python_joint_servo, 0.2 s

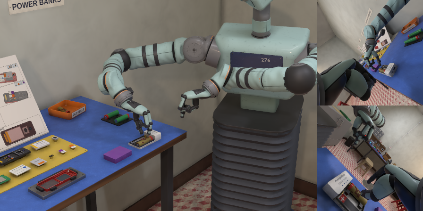R joints 27 80 -13 106 -77 70 103, 474 -295 871, 8 24 -97, 29 92 25, 11, tips 13 22 105, 13 56 106, 5 36 62. L joints 108 17 -86 118 49 -90 124, 384 -193 908, 30 -29 -91, -66 62 -42, 0, tips 18 -37 67, 15 -38 104, 5 -36 62. Torso joints 158. Base. Camera 1739 283 1529, -85 -36 -38, -38 92 -1
right.servo_j([0.479, 1.399, -0.223, 1.845, -1.345, 1.216, 1.797])
right.gripper.move(0.011)
right.move_thumb(0.013, 0.022, 0.105)
right.move_index(0.013, 0.056, 0.106)
right.move_middle(0.005, 0.036, 0.062)
left.servo_j([1.879, 0.298, -1.499, 2.067, 0.862, -1.576, 2.159])
left.gripper.move(0.000)
left.move_thumb(0.018, -0.037, 0.067)
left.move_index(0.015, -0.038, 0.104)
left.move_middle(0.005, -0.036, 0.062)
torso.move(0.158)
base.move(0.000, 0.000, 0.000)

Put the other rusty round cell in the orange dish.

right.servo_j([0.478, 1.396, -0.222, 1.842, -1.342, 1.218, 1.786])
right.gripper.move(0.012)
right.move_index(0.012, 0.057, 0.105)
right.move_middle(0.005, 0.036, 0.063)
left.servo_j([1.878, 0.299, -1.500, 2.066, 0.861, -1.573, 2.158])
left.move_thumb(0.018, -0.037, 0.068)
